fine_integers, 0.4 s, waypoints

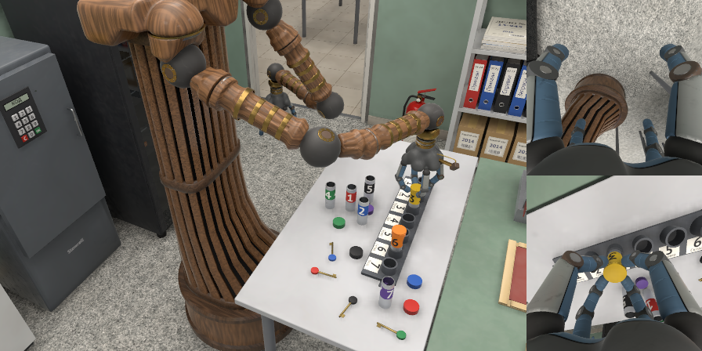R 718 115 921, 1 0 -100, -89 -45 -1, 40, tips 0 -29 179, 31 1 178, 1 31 178, -29 0 178. L -49 550 750, 0 0 -100, 38 93 0, 195, tips 0 110 179, 110 0 179, 0 -110 179, -110 0 179. Base. Camera 880 -1167 1937, -41 68 -61, 88 47 -6
71824,11467,92076,-26706,16396,-72,4027,0,-2858,17851,3061,56,17822,51,3129,17826,-2939,-1,17839,-4895,55045,75022,6068,30824,-10,19540,0,10969,17886,10981,0,17880,0,-10981,17880,-10983,-1,17879,0,0,0

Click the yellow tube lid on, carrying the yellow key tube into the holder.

71811,11449,91853,-26715,16396,-82,5298,0,-3651,17809,3725,53,17781,53,3804,17788,-3624,-1,17805,-4880,55054,75027,6070,30834,0,19540,0,10969,17886,10981,0,17880,0,-10982,17880,-10984,-1,17878,9,0,1
